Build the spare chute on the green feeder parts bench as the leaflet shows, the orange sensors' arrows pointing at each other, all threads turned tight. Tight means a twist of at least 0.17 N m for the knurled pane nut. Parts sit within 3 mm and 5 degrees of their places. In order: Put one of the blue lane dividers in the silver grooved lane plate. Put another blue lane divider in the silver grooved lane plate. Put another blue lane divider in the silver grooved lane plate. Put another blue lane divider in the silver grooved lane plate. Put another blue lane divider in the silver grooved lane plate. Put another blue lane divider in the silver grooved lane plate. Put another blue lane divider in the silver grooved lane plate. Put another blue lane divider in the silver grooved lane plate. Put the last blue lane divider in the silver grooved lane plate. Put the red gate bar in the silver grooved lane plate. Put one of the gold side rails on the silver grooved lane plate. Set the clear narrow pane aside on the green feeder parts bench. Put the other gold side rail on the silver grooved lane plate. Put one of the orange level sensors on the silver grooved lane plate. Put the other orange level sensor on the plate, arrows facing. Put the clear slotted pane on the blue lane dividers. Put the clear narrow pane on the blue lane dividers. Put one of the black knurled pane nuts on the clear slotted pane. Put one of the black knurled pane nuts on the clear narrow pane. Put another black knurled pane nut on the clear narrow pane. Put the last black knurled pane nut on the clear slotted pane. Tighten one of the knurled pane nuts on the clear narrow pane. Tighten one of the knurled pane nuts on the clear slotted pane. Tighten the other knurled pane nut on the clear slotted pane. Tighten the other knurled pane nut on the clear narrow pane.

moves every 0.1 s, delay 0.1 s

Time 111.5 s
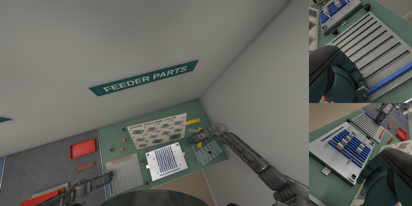C569 R576707260500600500407500463042t515519624i521575625m504576625r488576622e627612203 L416734192490599497405489471000t515460623i521444625m504444625r487448622e372597180 E500569

L500476500
L500469500
L501469500t501489496
L501475500t501490497i500508497m500504498
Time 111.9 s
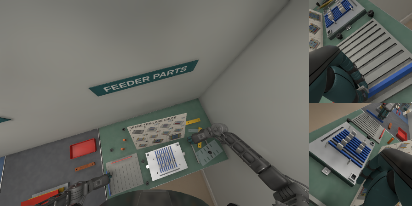C569 R576707260500600500407500463042t515519624i521575625m504576625r488576622e627612203 L416723192490599497405489471000t515460623i521444625m504444625r487449622e368587180 E500569

L501486500t501491497i500507497
L500495500t501492497
Lt501493498i499505498m501503499
Lt500494498m501502499
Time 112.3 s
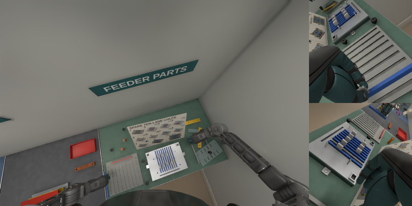C569 R576707260500600500407500463042t515519624i521575625m504576625r488576622e627612203 L416718192490599497405489471001t515460624i521445625m504444625r487449622e367584180 E500569

Lt500492497i499506498
Li500506498m500503499
hold
L499500499t501491497i500507497m500504498
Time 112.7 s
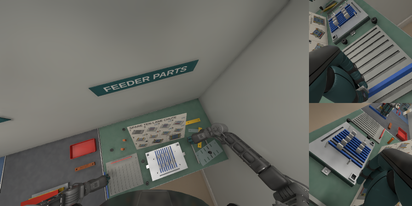C569 R576707260500600500407500463042t515519624i521575625m504576625r488576622e627612203 L416718192490599497405489471001t515460623i521444625m504444625r487449622e367584180 E500569

hold
Lt501492497
Lt501490497i499508498
Lt501489496i499508497
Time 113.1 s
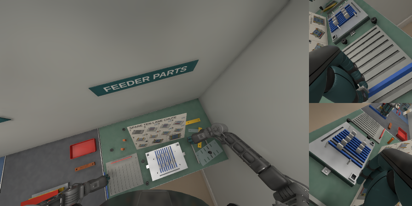C569 R576707260500600500407500463042t515519624i521575625m504576625r488576622e627612203 L416718192490599497405489471001t515460623i521445625m504444625r487449622e367584179 E500569

L509500503t501488496i499509497
L525500509500500499500t501489496i500508497r500501500
L541500515500500498500t501490497
L549500518500500498500t501491497i500507497
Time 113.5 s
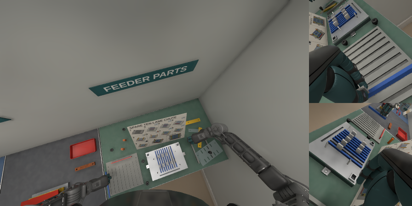C569 R572711261500600500407500462042t515519624i521575625m504576625r488576622e624616204 L419722194490600497405490470001t515460624i521445625m504444625r487449622e364591181 E500569

L552500519500500498500t500492498m500503499
L553499519500500498500t500493498i499506498
L553499519500500498500i499505498
L553499519500500498500t501494498m500503499
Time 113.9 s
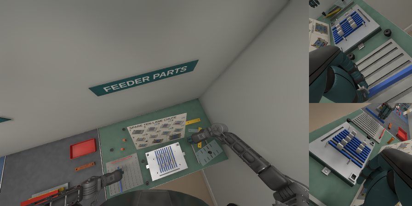C569 R576707260500600500407500463042t515519624i521575625m504576625r488576622e627612203 L444718202493600498405493471001t515461624i521445625m504444625r487450622e370599188 E500569

L553500519500500498500t500496499i500504499m500502500
L553500519501500498500t500497499i500503499m500502499
L553500519501500498500t500498499e523533512
L553500519500500498500t500498499i500502499m500501499e525533513
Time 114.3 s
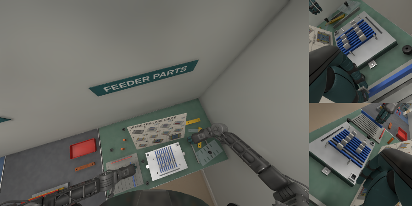C569 R576707260500600500407500463042t515519624i521575625m504576625r488576622e627612203 L467718210495600498404495471002t515461624i521445625m504444626r487450622e379612192 E500569

L553500521500500498500t500498500
L553500519500500498500t500495498i500503499
L553500519500500498500t501492497i499505498m500502499
L553499520500500498500t501493498i499504499
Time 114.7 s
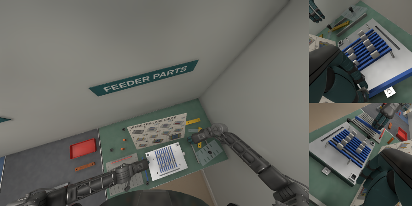C569 R576707260500600500407500463042t515519624i521575625m504576625r488576622e627612203 L489718218498600498404498471002t515461624i521445625m504444625r487450622e392626197 E500569

L553499519501500498500t501492498i499505499
L553500519501500498500t501490497i500507498m501503499
L553500519500500498500t501491497
L553500520500500498500t501493498i500505498
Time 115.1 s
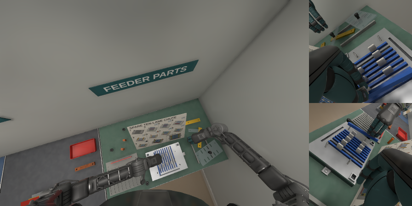C569 R576707260500600500407500463042t515519624i521575625m504576625r488576622e627612203 L511718226501600499404500471001t515461624i521445625m504444625r487450622e409636201 E500569

L550503518500500498500t500495498i500504498m500502499
L546508517499501497500t500497499i500503499
L534515513t500498499
L518522508498500498500t500496499m500501500
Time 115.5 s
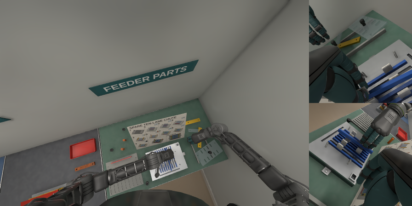C569 R576707260500600500407500463042t515519624i521575625m504576625r488576622e627612203 L532720233504600498404503472002t515461624i521445625m504444625r487450622e426641208 E500569

L506520501497499499500t501495499
L500511501t502494498m500503499
Lt502495499i499501500
Lt502496499
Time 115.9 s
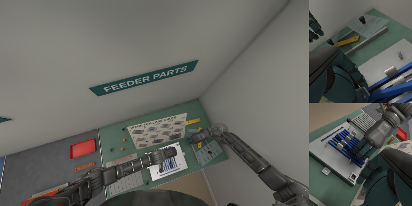C569 R576707260500600500407500463042t515519624i521575625m504576625r488576622e627612203 L535727234505600496404503471003t514462624i521446625m504443626r487450622e429642210 E500569

Lt502497500i500501500m500503499
Lt502498500
L501500500i500500499
hold
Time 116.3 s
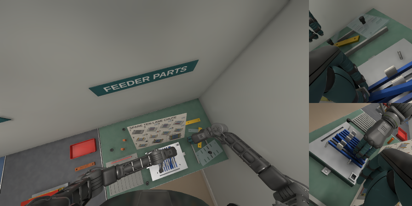C569 R576707260500600500407500463042t515519624i521575625m504576625r488576622e627612203 L535727234505600496404503471003t514462625i521446626m504443627r487450622e429642210 E500569

Lt501498499
L501500500
hold
Li500501500
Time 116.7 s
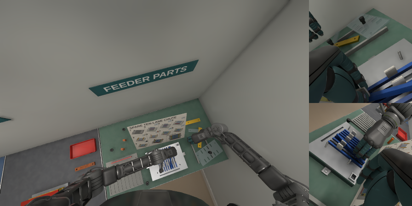C569 R576707260500600500407500463042t515519624i521575625m504576625r488576622e627612203 L535727234505600496404503471004t514463624i521445625m504443627r487450622e430642210 E500569

Lt502494499i500502500m500503498
L500500500500500499500t502493498i500503500m500504498
L500500500500498497500
L499500500500495496500t502495498i500502499
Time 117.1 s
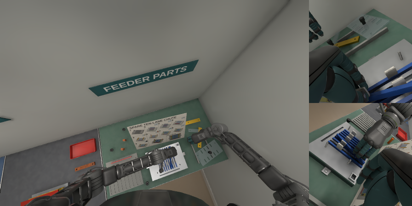C569 R576707260500600500407500463042t515519624i521575625m504576625r488576622e627612203 L535727234507600496405505471003t514462624i521446625m504443626r487450622e429642210 E500569

L498501499499492494500t502497499i500501499m500503498
L499501500499489491500
L499501500500488490500t503496499
L499501499500489491500t503492498i500502499m500505498
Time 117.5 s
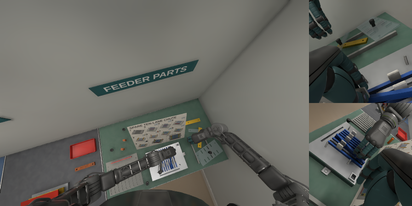C569 R576707260500600500407500463042t515519624i521575625m504576625r488576622e627612203 L535727234518598496411515458004t514463624i521446625m504442626r487450622e428642202 E500569

L499501499500491492500t504489497i500503499m500507497
L499501500500493494500t505488497i500504499
Lt505489497
L501500500500498499500t505490497i499503499
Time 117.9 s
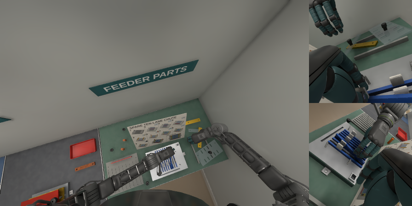C569 R572711260500600500407500462042t515519624i521575625m504576625r488576622e624616204 L531731234526596498417522449004t513462624i521447625m503441627r487450622e425645195 E500569

L502500500t506492498i499501500m501507497
Lt505494498i499500500
Lt504496499i500499500m501506497
L501500500501503502500
